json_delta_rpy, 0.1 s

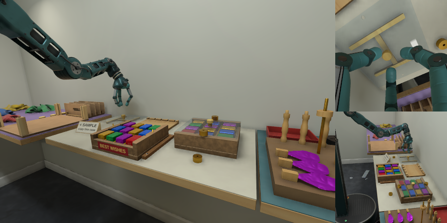R 619 6 119, -4 0 -100, -45 89 2, 35, tips 0 -26 152, 22 13 152, -22 13 152. Base. Camera -111 -645 261, 88 42 -21, 42 -91 -4

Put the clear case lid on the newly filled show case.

{"arm": {"position": {"x": 7.4, "y": 8.1, "z": -0.3}, "rotation": {"roll": 0.1, "pitch": -0.6, "yaw": 0.0}}}
